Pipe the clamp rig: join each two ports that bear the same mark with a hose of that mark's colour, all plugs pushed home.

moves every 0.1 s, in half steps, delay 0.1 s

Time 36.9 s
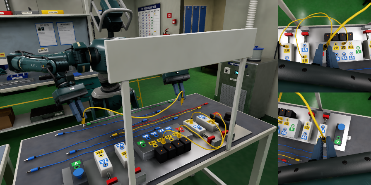C522 R446583386541583462433500426010e362536450 L539582417516583446404501473010e558566510

R551568491499506496500 L463570441496496501500
R539578509492502492500 L468580471489498497500
R521580519486500485500 L473584492480500495500
R507574521485500483500 L479576505478500493500
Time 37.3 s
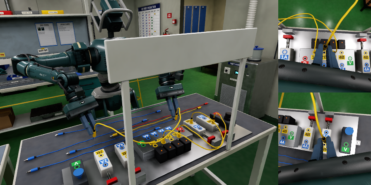C522 R454599387545578457431501428010e366542448 L532598409518578440404500471010e552575508

R504564517486500485500 L484564508480500495500
R501546512489500488500e489518507 L491546506486502495500
R500528508494500493500 L497530505491502498500
R500510502 L499512502
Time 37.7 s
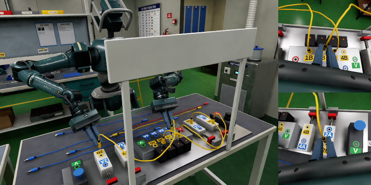C522 R455610390552571452431501428010e364547449 L529608410520570431404500471010e552583513

hold
R500500500 L500500500
hold
hold
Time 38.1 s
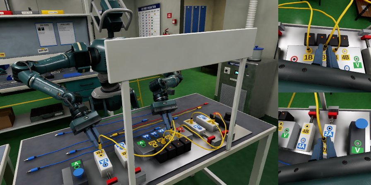C522 R455610390552571452431501428010e364547449 L529609410520570431404499472010e552583514

hold
hold
hold
hold
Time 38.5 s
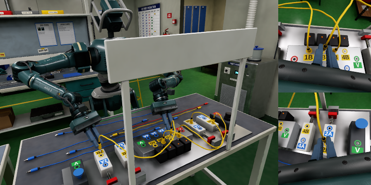C522 R455610390552571452431501428010e364547449 L529609410520570431404499472010e552583514

hold
R500506500 L502508500
R500514500 L504514501
R500520500 L502520501
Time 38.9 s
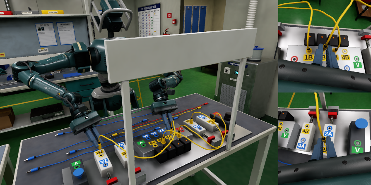C522 R455611390552571452431501428010e364547449 L530610410520570431404499472010e552584514

R500524500 L502522501
R500524500 L500524500
R500522500 L500520500
R500512500 L500512500
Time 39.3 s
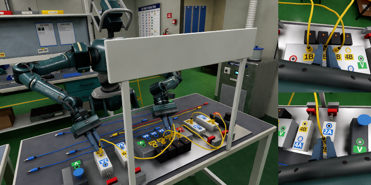C522 R455616390552571452431501428010e365550449 L530614410520570431404499472010e551586515

hold
R500506500500500500500
hold
hold
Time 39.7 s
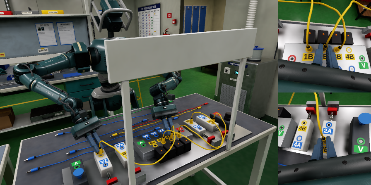C522 R455616390552570451431501428010e365550449 L530615410520569431404499472010e551586515

hold
hold
hold
hold
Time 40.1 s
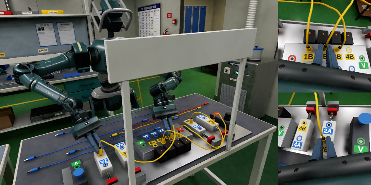C522 R455616390552570451431501428010e365550449 L530615410520569431404499472010e551586515

L500506500
R498514500 L500514500
R498524500 L500524502
R498528500 L500528502
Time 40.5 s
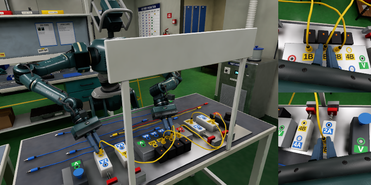C522 R455617390552570451431501428010e365551449 L530616410520569431404499472010e551586515

R498526500 L500526502
R498532500 L500532502
R498536500 L500536502
R497542503 L499536502
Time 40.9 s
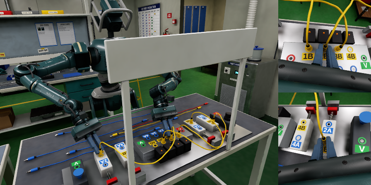C522 R455618390553568450431501427010e365552449 L530617410520568429404499472010e551587516

R497540503 L499540502
R496540501
hold
hold
